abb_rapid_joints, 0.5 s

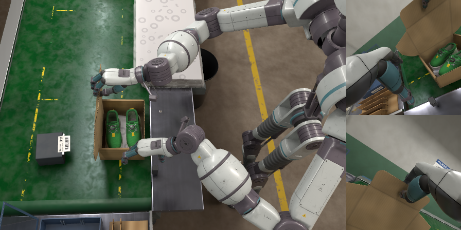R joints 59 24 -58 98 -9 -67 64, 838 -1 350, 61 -1 -79, 79 -1 61, 0, tips 21 48 152, 29 66 154, 7 66 154. L joints 36 45 -38 117 20 -73 48, 667 220 224, 18 1 -98, -98 0 -18, 119, tips 22 13 152, 30 -129 154, 6 -130 154. Torso joints 566. Base. Camera 692 777 1480, -10 -51 -85, -100 5 8
T_ROB_R: MoveAbsJ [58.8,23.7,-58.4,98.4,-8.9,-67.5,64.5], vmax, fine, tool0;
T_ROB_R: g_MoveTo 0.0;
T_ROB_R: Set_thumb [21.2,47.7,152.2];
T_ROB_R: Set_index [28.7,65.7,154.0];
T_ROB_R: Set_middle [6.5,66.3,153.9];
T_ROB_L: MoveAbsJ [36.2,45.4,-38.5,116.5,20.1,-72.9,47.7], vmax, fine, tool0;
T_ROB_L: g_MoveTo 119.0;
T_ROB_L: Set_thumb [21.5,13.5,151.9];
T_ROB_L: Set_index [30.2,-129.3,153.7];
T_ROB_L: Set_middle [5.7,-129.9,154.4];
Set_torso [566.3];
Set_base [0.0,0.0,0.0];

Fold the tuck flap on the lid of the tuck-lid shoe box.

T_ROB_R: MoveAbsJ [49.7,24.5,-60.6,98.4,-44.5,-58.9,83.4], vmax, fine, tool0;
T_ROB_R: g_MoveTo 0.4;
T_ROB_R: Set_thumb [24.5,73.1,141.8];
T_ROB_R: Set_index [28.8,48.2,146.2];
T_ROB_R: Set_middle [6.4,58.2,149.9];
T_ROB_L: MoveAbsJ [36.4,45.3,-38.5,116.5,20.1,-73.0,47.6], vmax, fine, tool0;
T_ROB_L: Set_thumb [21.4,13.9,151.9];
T_ROB_L: Set_index [30.3,-129.4,153.8];
T_ROB_L: Set_middle [5.6,-130.2,154.3];
